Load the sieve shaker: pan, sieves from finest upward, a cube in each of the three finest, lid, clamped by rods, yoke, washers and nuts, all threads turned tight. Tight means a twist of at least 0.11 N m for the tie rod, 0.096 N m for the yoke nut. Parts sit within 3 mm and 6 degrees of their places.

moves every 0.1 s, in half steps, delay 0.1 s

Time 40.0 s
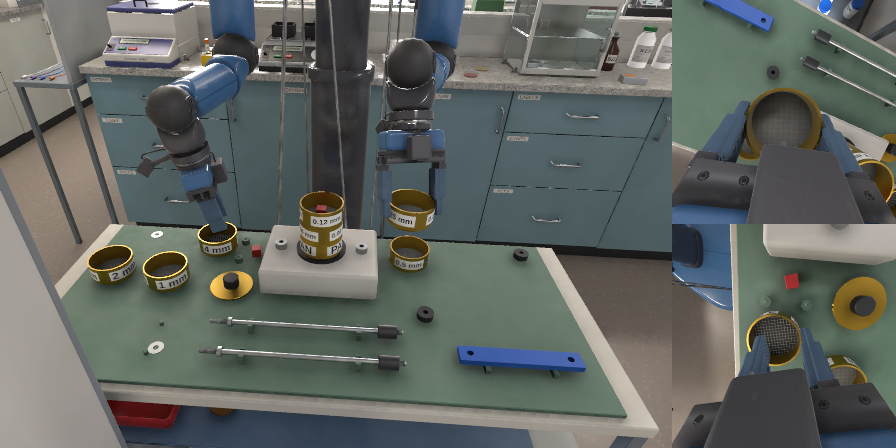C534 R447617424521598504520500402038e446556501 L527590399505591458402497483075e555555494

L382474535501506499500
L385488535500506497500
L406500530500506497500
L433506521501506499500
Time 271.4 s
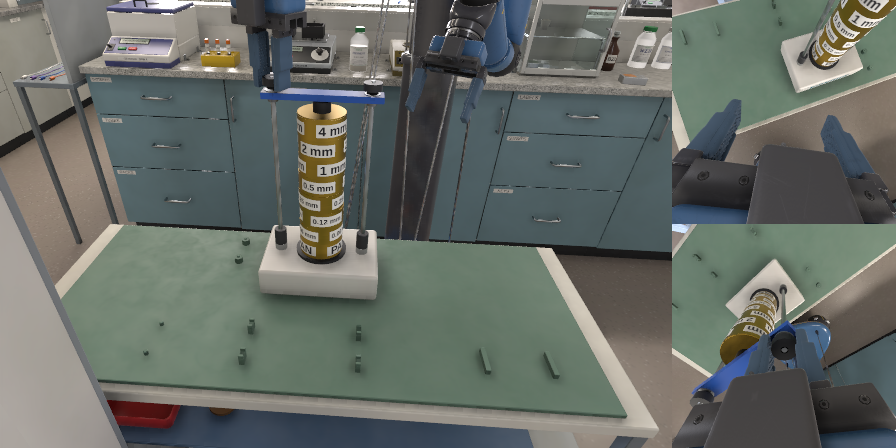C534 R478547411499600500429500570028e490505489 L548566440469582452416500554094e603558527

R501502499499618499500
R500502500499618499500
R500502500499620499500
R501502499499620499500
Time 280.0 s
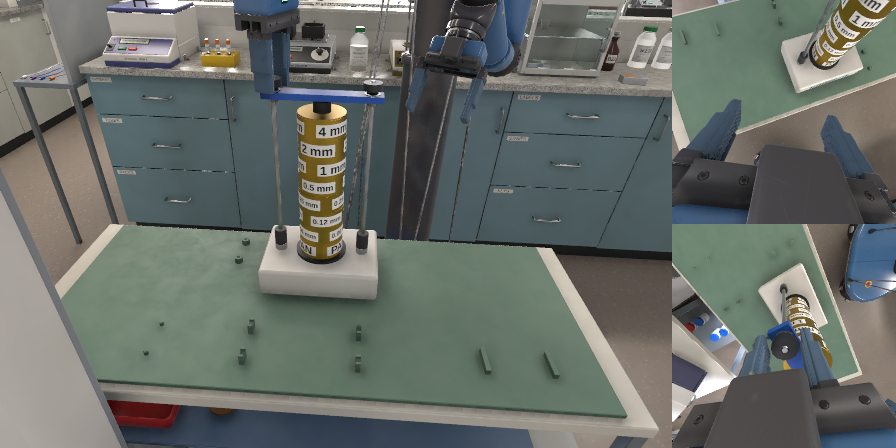C534 R478547411500600500516500599037e490505489 L548566440469582452416500554094e603558527

R499500501501382501500
R499500501501382501500
R501498501500380500500
R501498501500380500500
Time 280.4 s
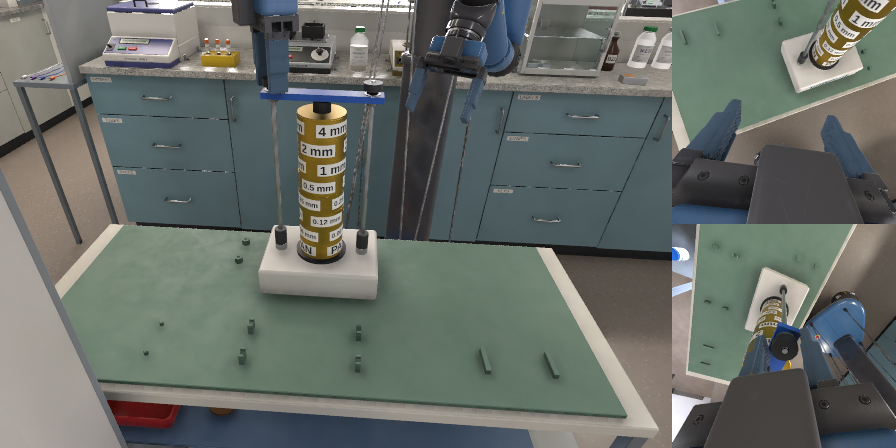C534 R478547411500600500433500574037e490505489 L548566440469582452416500554094e603558527

R500500500500382500500
R500500500501382501500
R500498500501382501500
R500498500500382500500
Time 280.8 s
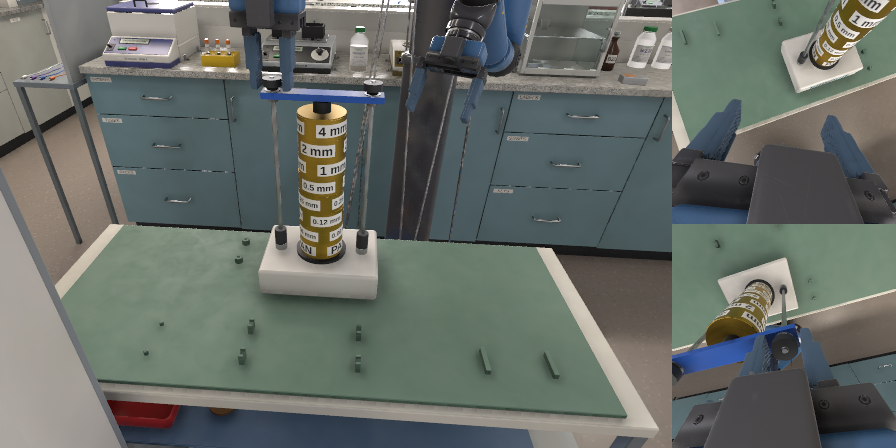C534 R478547411499600500400499493037e490505489 L548566440469582452416500554094e603558527

R500500500500382500500
R501500501500382500500
R501498501500382500500
R500498500501380501500
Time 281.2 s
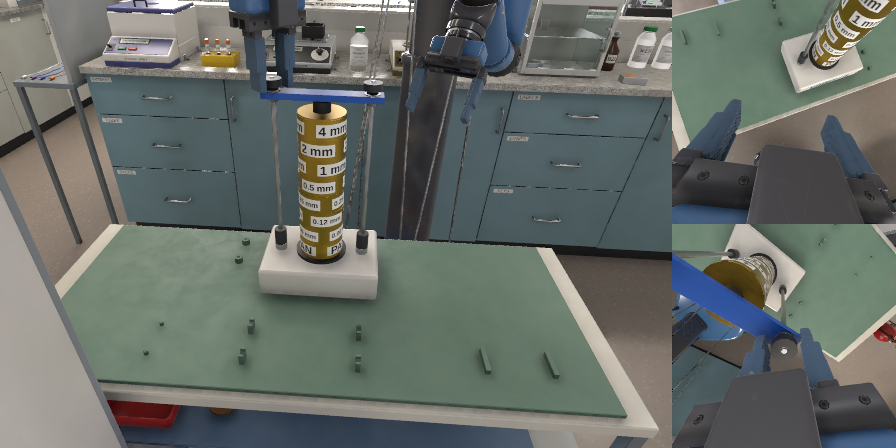C534 R478547411500600500443500418037e490505489 L548566440469582452416500554094e603558527

R500500500501380501500
R500500500500382500500
R500500500500382500500
R500498500500382500500
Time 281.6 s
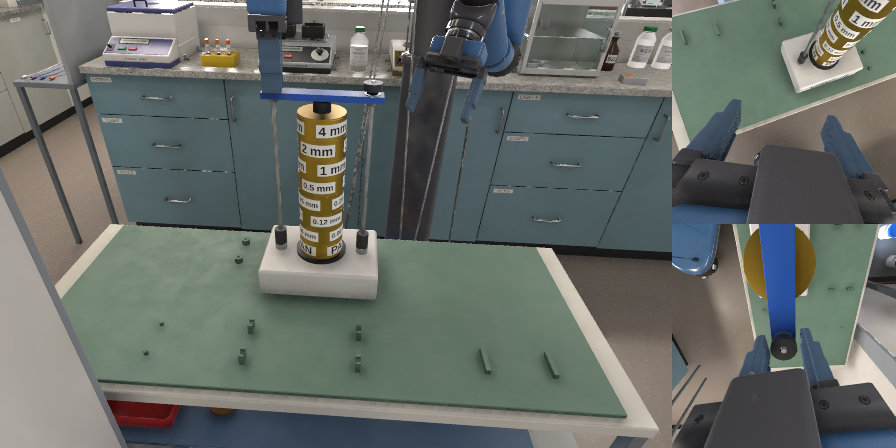C534 R478547411500600500529500404037e490504489 L548566440469582452416500554094e603558527

R501498501500382500500
R500500503500390500463
R499500501500430500500
hold
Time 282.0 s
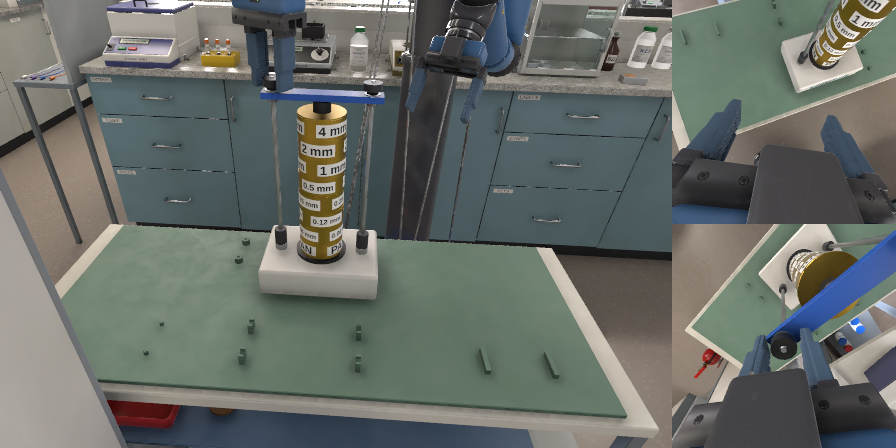C534 R478547411500600500590500456037e490505489 L548566440469582452416500554094e603558527

hold
R500500500500500500500
hold
hold
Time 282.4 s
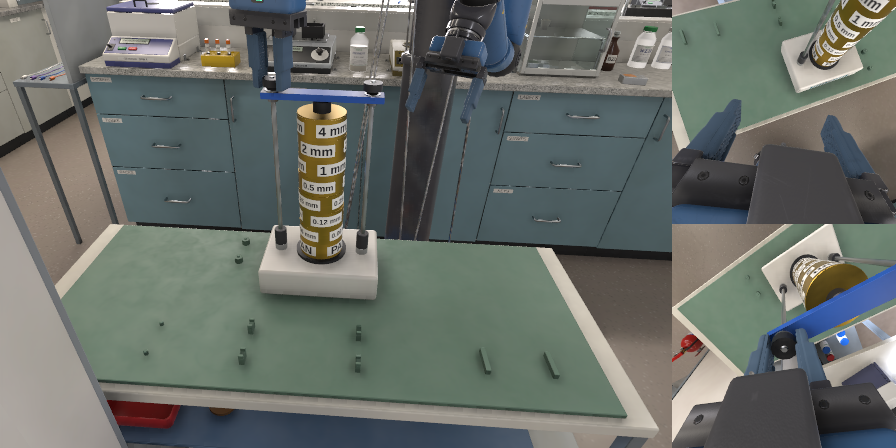C534 R478547411500600500592500461028e490505489 L548566440469582452416500554094e603558527

hold
R500500500500550500500
R500500500500598500500
R500500500500614500500
R500500500500616500500
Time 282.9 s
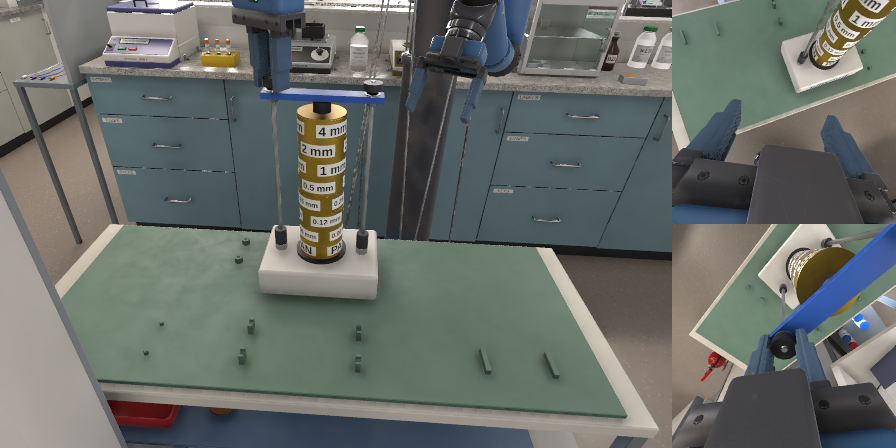C534 R478547411500600500564500423028e490505489 L548566440469582452416500554094e603558527

R500500500500616500500
R501500499500616500500
R501500499500616500500
R501500499499616501500
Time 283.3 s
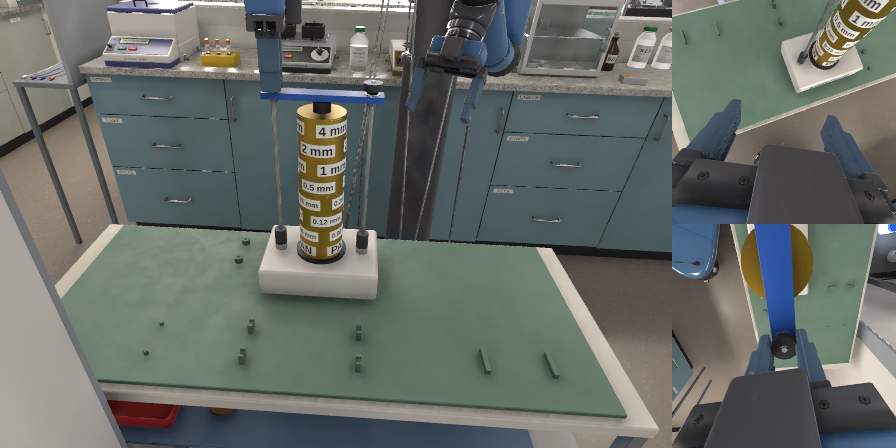C534 R478547411500600500481500402028e490504489 L548566440469582452416500554094e603558527

R501500499499616501500
R501500499499616499500
R501500499497616500500
R501500499499616501500
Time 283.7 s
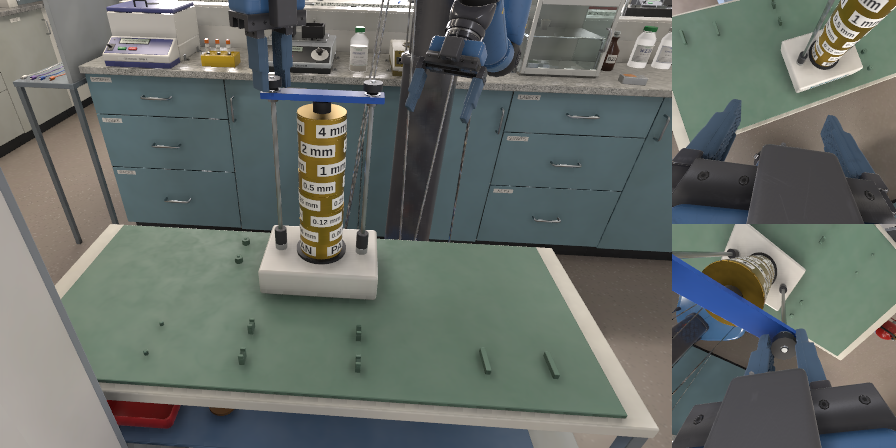C534 R478547411500600500412500452028e490505489 L548566440469582452416500554094e603558527

R501500499500616500500
R501500499499616501500
R500500500499616501500
R500500500499616501500
